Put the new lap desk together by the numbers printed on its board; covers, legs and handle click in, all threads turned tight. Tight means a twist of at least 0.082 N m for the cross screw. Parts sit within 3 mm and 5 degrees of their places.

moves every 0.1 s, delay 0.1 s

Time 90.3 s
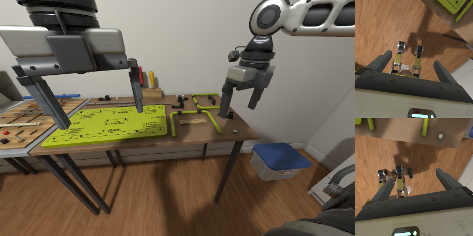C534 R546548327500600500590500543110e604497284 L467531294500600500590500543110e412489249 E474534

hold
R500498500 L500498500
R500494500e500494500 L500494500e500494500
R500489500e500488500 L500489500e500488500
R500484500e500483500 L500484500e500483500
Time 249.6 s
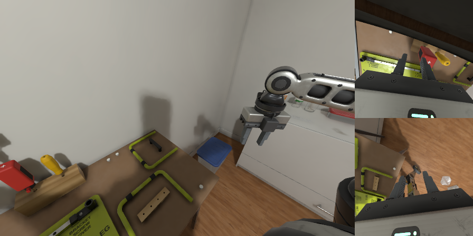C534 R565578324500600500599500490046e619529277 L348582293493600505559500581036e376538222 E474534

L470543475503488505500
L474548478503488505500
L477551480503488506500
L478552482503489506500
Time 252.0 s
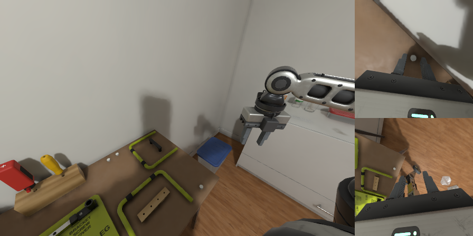C534 R565578324500600500599500490046e620529277 L326639274475597506525500597036e379558217 E475534

hold
hold
L500499500500500500464
hold
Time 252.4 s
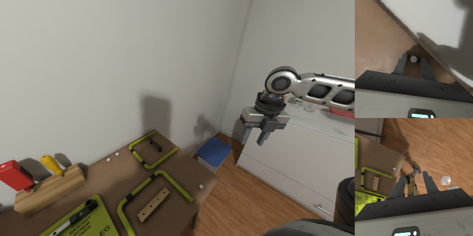C534 R565578324500600500599500490046e619529277 L326640274475597506525500597036e379559217 E474534

hold
hold
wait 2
L500490500
L501479497500498500500
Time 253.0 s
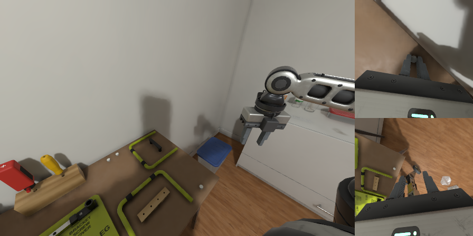C534 R565578324500600500599500490046e620529277 L326639274475597506525501597016e379558216 E474534

L505475484500490500500
L511478469500481499500
L516485456500475499500
L519493448500471500500
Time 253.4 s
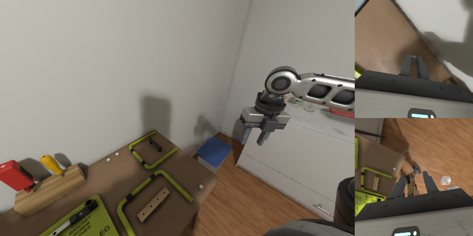C534 R565578324500600500599500490046e619529277 L328630267474597502510500599016e376552207 E474534

L521497444500470500500
L522498443500470499500
L522498443499469499500
L521499445499469499500
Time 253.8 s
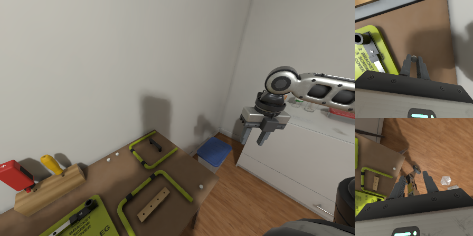C534 R565578324500600500599500490046e619529277 L338627240476597490462500592016e378543184 E475534

L519501449500472500500
L517504456500475500500
L511510472500483499500
L505515488500491499500
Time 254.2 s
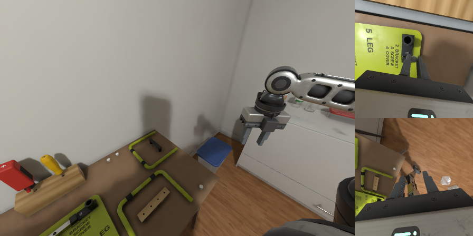C534 R565578324500600500599500490046e619529277 L345628222481597482431500572016e381537175 E475534

L502511497
L500504500499499500500
hold
hold
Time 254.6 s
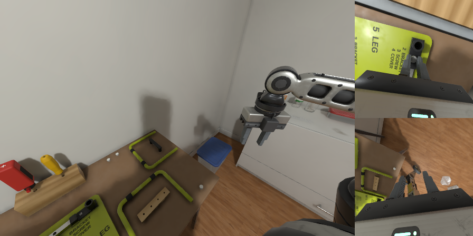C534 R565578324500600500599500490046e620529277 L347632218484597480425501566016e381538175 E475534

L500500500
L500501500
L499502501501501501500
L499503501
L500504500
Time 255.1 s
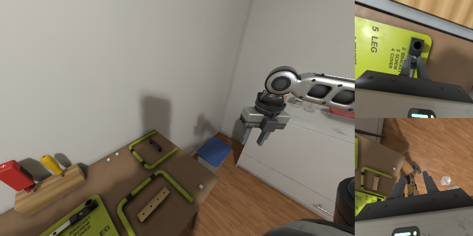C534 R565578324500600500599500490046e619529277 L346633219483597480425500567016e380538176 E474534

L500505500
L500505500
L500505501
L500506501
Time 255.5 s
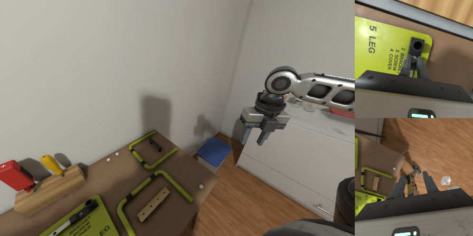C534 R565578324500600500599500490046e619529277 L346634219483597480425500567016e380539176 E475534

L500508500
L500510500
L500512500
L500513501
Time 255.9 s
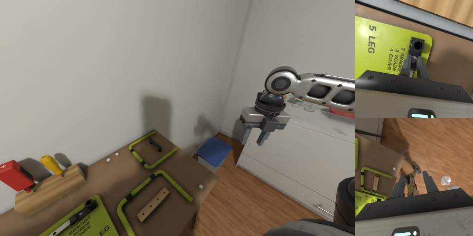C534 R564578324499600500599501490046e619529277 L346635219482596480425500566016e379539177 E475534

L500515501
L500517501
L500518501
L500519501
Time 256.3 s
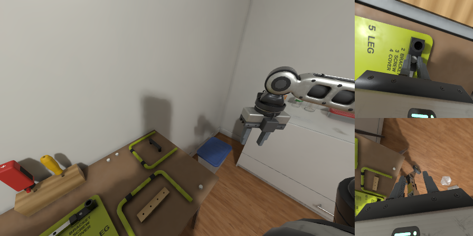C534 R564578324499600500599501490046e618529277 L345635219482596480425500566016e379540177 E475534

L499502500
hold
hold
L499503501500500501500
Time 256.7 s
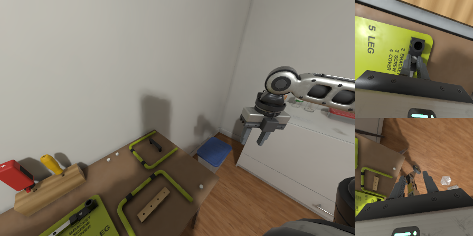C534 R565577324500600500599500490046e620529277 L346635219483597480425500567016e380539177 E475534

hold
hold
L500501501501500499500
L500500501
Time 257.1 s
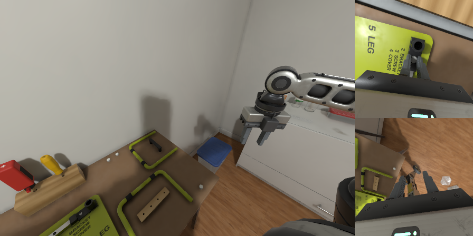C534 R565578324500600500599500490046e619529277 L346635219482596480425500566016e380539177 E475534

hold
hold
R492510499500494500490 L500501501
R483522497500486500500 L500502501500500500513
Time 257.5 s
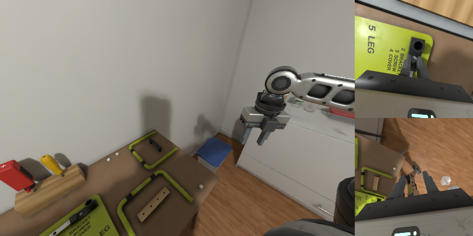C534 R564578324500600500600500491046e619529277 L346635219483597480425500566016e380539177 E475534

R473534496500478500500
R466542495500473500500 L500500500
R462546493500469500500 L501488499
R460548493500468500500 L502473500
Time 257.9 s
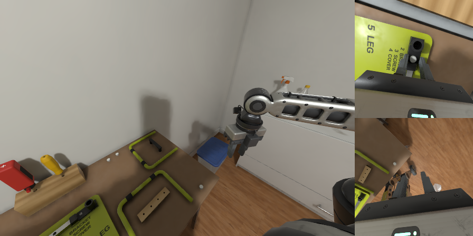C534 R552594322500600500597500526036e616534286 L346635219483597480425500567029e380539177 E474534

R460549493500468500500 L509462504502500498500
R461549493500468500500 L517458508503500497500
R464547494500469501500 L525456512504500496500
R469543495501472501500e473528519 L532456516505500495500
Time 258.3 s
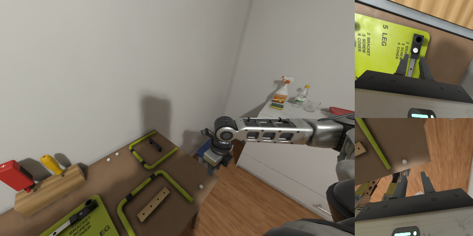C534 R534615318500600499573500569036e605548301 L352618221485598484426500567029e383533171 E474534

R480535496501478500500 L536456518505500495500
R491525498500485500500 L537456518505500495500
R498513499500493500500 L537456518506500494500
L537457518506499494500
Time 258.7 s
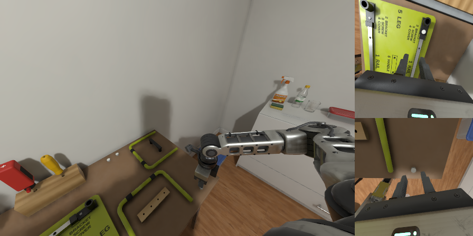C534 R527629317501600499549500587036e596558306 L367598229492599492426500567029e386528165 E475534

R500500500 L535460517505499495500
R500500501500500501500 L530464515504500495500e497508504
L523473512503500496500e496508505
L515482509502500497500
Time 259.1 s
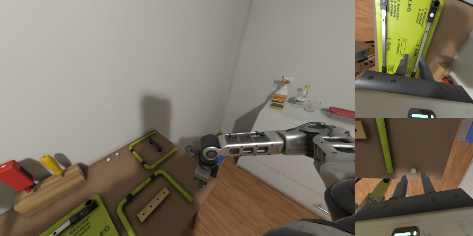C534 R527629317500600500549500587036e596558306 L381581236499600499425500567029e387529164 E474534

L508491504
hold
L500500501501500500500
hold
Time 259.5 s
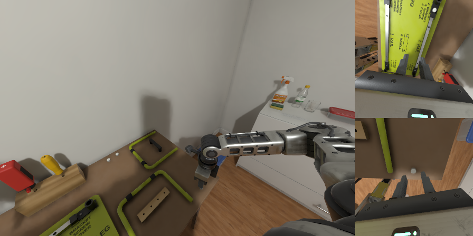C534 R527630317500600500549500587036e597558306 L384578237501600500425500567029e386530165 E474534

hold
R500512499500500499500
R500523499
R499525499
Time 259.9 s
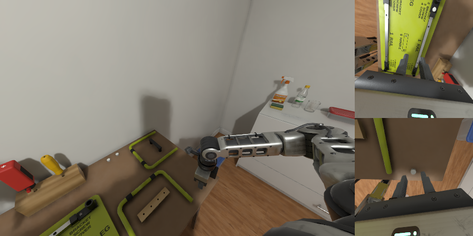C534 R527633317501600500549500587036e596559306 L384578237501600501425500567029e386530165 E474534

R499521500
R500513500
hold
hold
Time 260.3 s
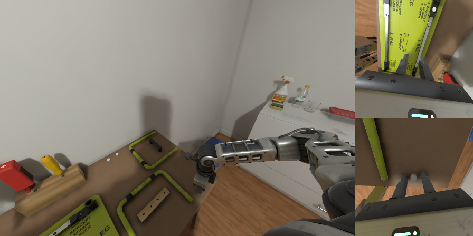C534 R527640317501600500549500587036e594563306 L384578237501600501425500567029e386530165 E475534

R500500499500500500464
hold
R500500500
hold
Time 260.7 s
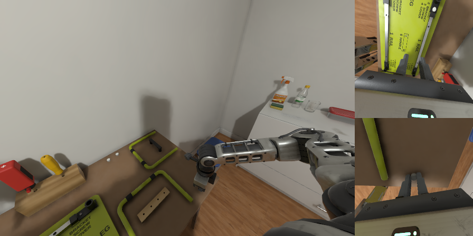C534 R527640317501600500549500587015e594563306 L384578237501600501425500567029e386530165 E475534

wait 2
R500489500
R499478499500499500500
R492468493500494500500
R483463486500488500500
